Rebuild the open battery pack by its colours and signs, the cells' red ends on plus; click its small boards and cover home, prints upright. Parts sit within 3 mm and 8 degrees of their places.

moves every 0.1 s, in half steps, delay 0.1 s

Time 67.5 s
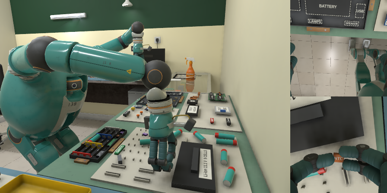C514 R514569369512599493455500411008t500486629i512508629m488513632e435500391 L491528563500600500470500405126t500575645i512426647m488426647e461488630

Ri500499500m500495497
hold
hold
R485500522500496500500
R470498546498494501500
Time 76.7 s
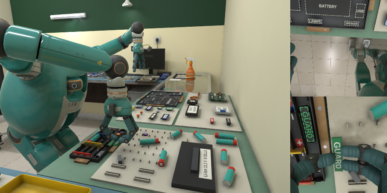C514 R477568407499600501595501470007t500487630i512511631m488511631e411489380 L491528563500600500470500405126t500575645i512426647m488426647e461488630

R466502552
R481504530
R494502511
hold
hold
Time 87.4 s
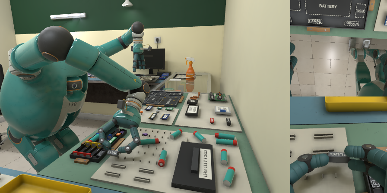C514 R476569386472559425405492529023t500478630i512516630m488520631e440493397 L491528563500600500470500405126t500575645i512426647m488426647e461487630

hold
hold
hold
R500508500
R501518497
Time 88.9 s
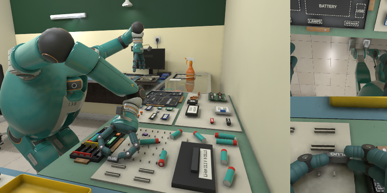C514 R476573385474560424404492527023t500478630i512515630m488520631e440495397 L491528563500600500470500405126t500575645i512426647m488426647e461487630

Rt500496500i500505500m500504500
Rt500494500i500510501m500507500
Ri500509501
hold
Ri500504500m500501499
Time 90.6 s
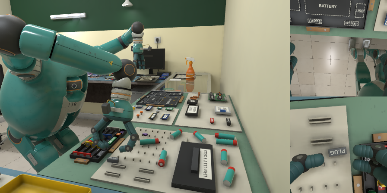C514 R476568387490598482407498536039t500471630i512527630m488527630e413489381 L491528563500600500470500405126t500575645i512426647m488426647e461488630

R502496504541512478500
R502500504514508492500
R502502505
hold
hold
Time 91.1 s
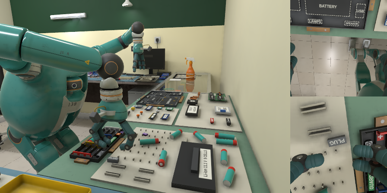C514 R477567389500600500409500542039t500471630i512527630m488527630e406490378 L491528563500600500470500405126t500575645i512426647m488426647e461488630

hold
R498512496500492500500
R499522492500484500500
R499528492500486500500
R500530496
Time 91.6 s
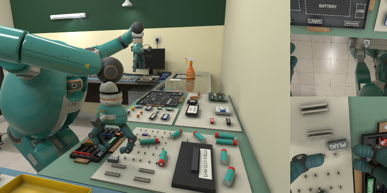C514 R477571387500600500406500534039t500471630i512527630m488527630e406491378 L491528563500600500470500405126t500575645i512426647m488426647e461488630

R501524497500498500500
R500516500
R500508500
hold
hold
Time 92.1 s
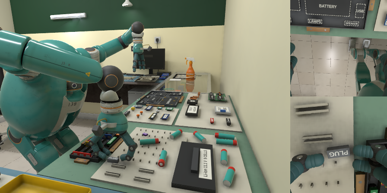C514 R477575387500600500406500533039t500471630i512527630m488527630e407493378 L491528563500600500470500405126t500575645i512426647m488426647e461488630

hold
Rt500506499i500495500m500495500
hold
Rt500505500
Rt500503500i500495500m500495500
Ri500495500m500495500
Rt500502500
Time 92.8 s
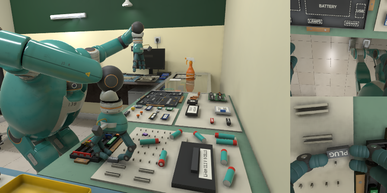C514 R477575387500600500406500533026t500477630i512521631m488520630e407493378 L491528563500600500470500405126t500575645i512426647m488426647e461488630

Rt500499500i500500499m500501500
Rt500501499i500499499m500500499
R500498500
R500494500t500503498i500496499m500497499
R500484500t500503499
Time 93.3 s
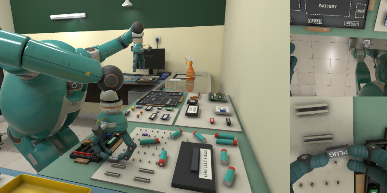C514 R477575387500600500406500533025t500477629i512521630m488519630e407492378 L491528563500600500470500405126t500575645i512426647m488426647e461488630

R500476500
R500474500i500496499
R500474500i500495499m500499500
R500482500
R500492500t500503499
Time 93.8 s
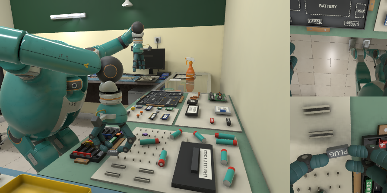C514 R477568387500600500406500533024t500478629i512520631m488516629e405491378 L491528563500600500470500405126t500575645i512426647m488426647e461488630

hold
hold
R495500504500520500500
R491498508500544500500e496490502
R486496513499566503500
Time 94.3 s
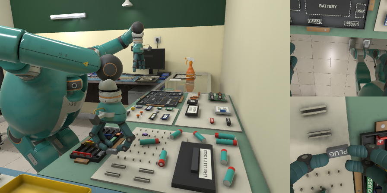C514 R476568388500600500412500548023t500478629i512520631m488516629e405490378 L491528563500600500470500405126t500575645i512426647m488426647e461488630

R483494516499580503500
R479496518499588503500
R479496518501590502500
R479496518501592502500e484492498
R479496518501592502500e482488499
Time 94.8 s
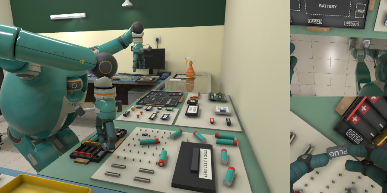C514 R470567393498600502475498597023t500478629i512520631m488516629e401488377 L491528563500600500470500405126t500575645i512426647m488426647e461488630

R481498517500588500500i500494498m500499501
R481502517501584502500
R485504511501566502500
R492504506500544500500
R495502504500522500500
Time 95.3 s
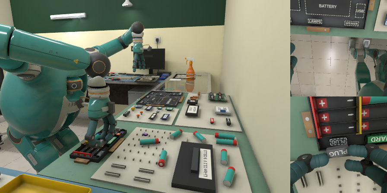C514 R466567396499600503540497591023t500478630i512520632m488515630e398488377 L491528563500600500470500405126t500575645i512426647m488426647e461488630

hold
R500500500
hold
R500502500
R502506499
R502510499
R502516499
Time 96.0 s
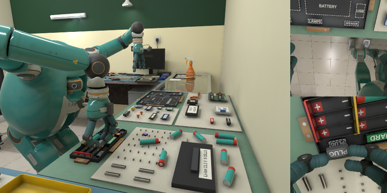C514 R466568397499600503543497590023t500478630i512520632m488515630e398488377 L491528563500600500470500405126t500575645i512426647m488426647e461488630

R500520500
R500522500
R500520500
R500516500499502498500
R499510498
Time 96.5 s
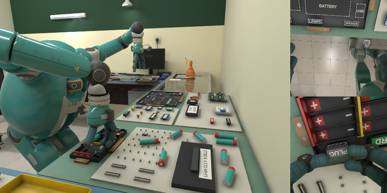C514 R466573397499600503543497590023t500478630i512520632m488515630e399490376 L491528563500600500470500405126t500575645i512426647m488426647e461488630

hold
hold
hold
R500502500498494501500
R501502502496492502500
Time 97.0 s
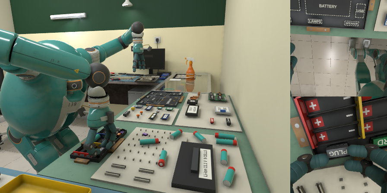C514 R466574397500600503543497590023t500478630i512520631m488515630e399490376 L491528563500600500470500405126t500575645i512426647m488426647e461488630

R501502502498494501500
hold
hold
Rt500503500i500496498
Rt500501500i500498499
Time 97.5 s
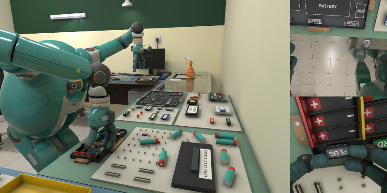C514 R467574397499600502540499592023t500477630i512520631m488515630e400490376 L491528563500600500470500405126t500575645i512426647m488426647e461488630

Rt500499500i500501500m500501500
Rt500498500i500502500m500503500
Rt500496500i500504500m500504500
Rt500495500i500505500m500505500
Rt500497500m500507500
Rt500499500
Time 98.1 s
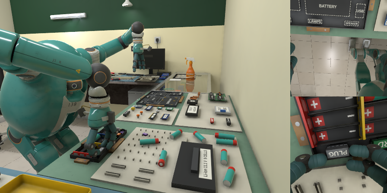C514 R466574397499600502540499592031t500473630i512524631m488519630e400490376 L491528563500600500470500405126t500575645i512426647m488426647e461488630

hold
Rt500501500
R500498500
R500488500
R503476503500502500500
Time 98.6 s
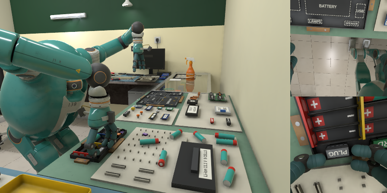C514 R467573397499600502540499592034t500474630i512525631m488524630e399490376 L491528563500600500470500405126t500575645i512426647m488426647e461488630

R517464519498510496500e510484507
R537458539494518492500e525480511
R558462562493526488500e553480521
R572474575493530490500
R577488582492532491500
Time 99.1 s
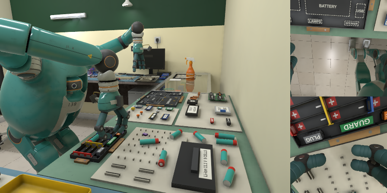C514 R479564409506600497556499583034t500474630i512525631m488524630e410485381 L491528563500600500470500405126t500575645i512426647m488426647e461488630

R577500582492532491500
R575512581492532491500e597496558
R570520574492530491500e591498563
R554522557495524493500
R533520536498516496500
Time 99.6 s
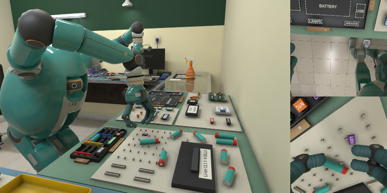C514 R498567429511599487577500564034t500474630i512525631m488524630e435485395 L491528563500600500470500405126t500575645i512426647m488426647e461488630

R515512515
R504504505
hold
hold
Rt500505500i500495500m500496501
Rt500506500
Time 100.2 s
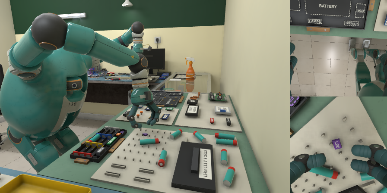C514 R500568431511598486579500562033t500474630i512525631m488524630e437486397 L491528563500600500470500405126t500575645i512426647m488426647e461488630

Ri500494499m500495500
Ri500495500m500495500
Rt500502500
hold
Rt500499499i500499499m500499499
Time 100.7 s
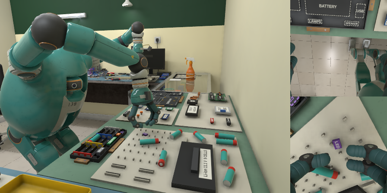C514 R500568431511598486579500562020t500480629i512517631m488517630e437486397 L491528563500600500470500405126t500575645i512426647m488426647e461488630

Rt500502498i500497498m500497498
R500502500t500500499i500499499m500499499
R503510497500502500500t500502499i500498499m500498499
R503520492500504500500t500501501i500501501m500501501
R503526492500504500500
R502528495
R501522497
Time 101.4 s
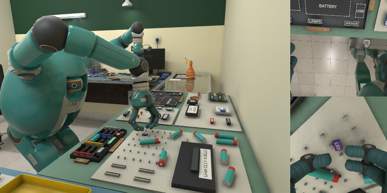C514 R501573429511598486580500560018t500482629i512517630m488516630e438489397 L491528563500600500470500405126t500575645i512426647m488426647e461488630

R502516499
hold
hold
hold
R501500497
R501502497
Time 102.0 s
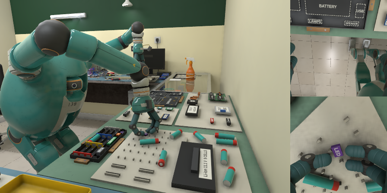C514 R501576429511598486580500560018t500482629i512517631m488517630e439490397 L491528563500600500470500405126t500575645i512426647m488426647e461488630

hold
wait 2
Rt500505500i500495500m500495500
hold
Rt500505500
Rt500504500i500495500m500495500
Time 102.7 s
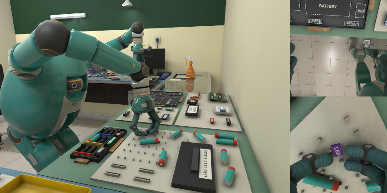C514 R501576429511598486580500560011t500485630i512514631m488513630e439490397 L491528563500600500470500405126t500575645i512426647m488426647e461488630

Ri500495500m500500501
Rt500503500i500495500
Rt500500499i500499499m500499499
Rt500502498i500498498m500497498
Ri500497497
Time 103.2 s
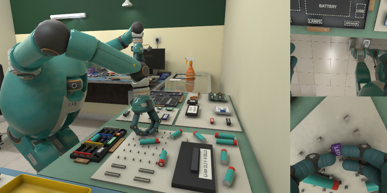C514 R501576429511598486580500560008t500487630i512511631m488512631e439490397 L491528563500600500470500405126t500575645i512426647m488426647e461488630

R500496500t500503498m500496498
R499486498m500496499
R499474498i500496499
R500472500t500502499i500497499m500499500
R501474502t500501499m500501500e495480502
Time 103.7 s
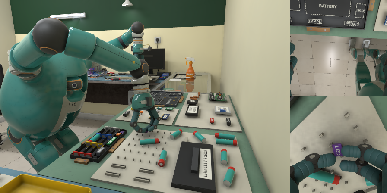C514 R501571429511598486580500560005t500488629i512512631m488508630e438488397 L491528563500600500470500405126t500575645i512426647m488426647e461488630

R501482502
R500492500m500501500
hold
hold
hold
R482498504503524503500
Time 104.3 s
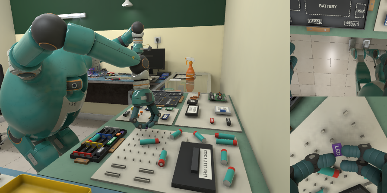C514 R501569429511598486580500560006t500487629i512511631m488509630e437486397 L491528563500600500470500405126t500575645i512426647m488426647e461488630

R460494509506548504500
R442490512505570502500
R429490513505586502500e477482488
R424492516507592501500e471480484
R426496515507590501500e470486482
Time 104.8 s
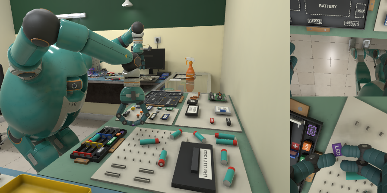C514 R485567432500599489600500497006t500487629i512511631m488509630e432483394 L491528563500600500470500405126t500575645i512426647m488426647e461488630

R443504510504570500500t500502500i500496498m500499500e476492484
R466512506502546499500
R485508505500524500500
Ri500497498
hold
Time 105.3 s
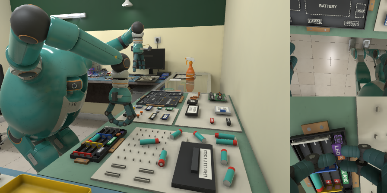C514 R476568434496600492591500459006t500487630i512511631m488509630e428482392 L491528563500600500470500405126t500575645i512426647m488426647e461488630

hold
R500504500504502500500
R502508499506504499500
R501514497506502499500
R500520500508500499500
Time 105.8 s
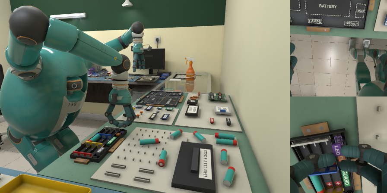C514 R476570434496600496591502458006t500487630i512511631m488509630e428483390 L491528563500600500470500405126t500575645i512426647m488426647e461488630

R500520500508500499500
R500518500506500499500
R501514497504500500500
R500510500
R500504500
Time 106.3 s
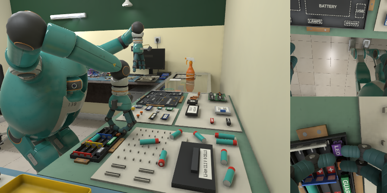C514 R476575434497600501591504458006t500487630i512511631m488509630e427486389 L491528563500600500470500405126t500575645i512426647m488426647e461488630

hold
hold
hold
hold
hold
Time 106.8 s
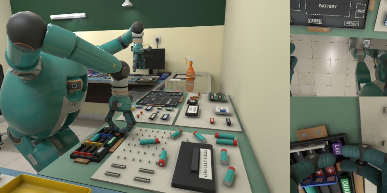C514 R476575434497600501591503458006t500487630i512511631m488509630e427486389 L491528563500600500470500405126t500575645i512426647m488426647e461488630

hold
hold
hold
hold
hold
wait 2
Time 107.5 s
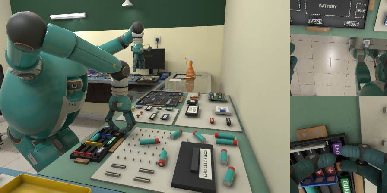C514 R476575434497600501591503458006t500487630i512511631m488509630e427486389 L491528563500600500470500405126t500575645i512426647m488426647e461488630

hold
hold
hold
R502498499496488502500
R502496499495478502500
